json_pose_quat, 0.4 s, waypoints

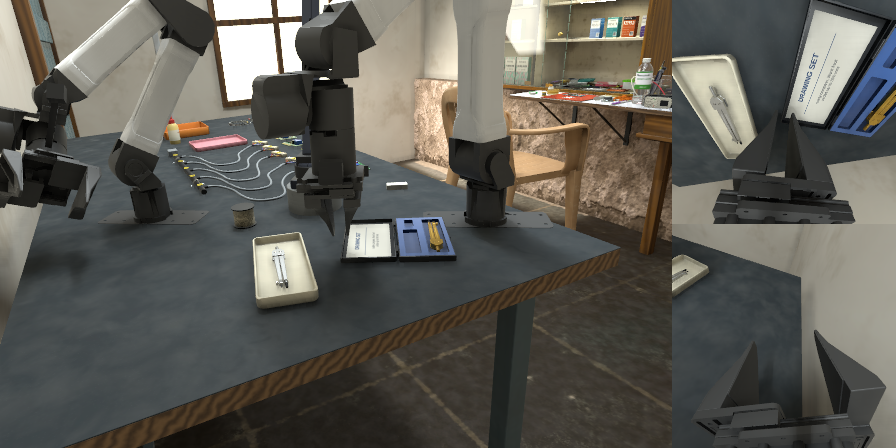R 286 -288 122, 75 48 -46, 66 -61 44, 75. L 201 87 42, 7 0 -100, -11 99 -1, 17. Camera 815 213 298, -91 -20 -37, -18 98 -7
{"right": {"position": [0.286, -0.288, 0.122], "rotation": [0.013, -0.731, -0.441, -0.521], "gripper": 0.075}, "left": {"position": [0.201, 0.087, 0.042], "rotation": [0.034, -0.054, 0.998, -0.001], "gripper": 0.017}}

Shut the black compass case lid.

{"left": {"position": [0.201, 0.088, 0.020], "rotation": [0.032, -0.048, 0.998, 0.001]}}
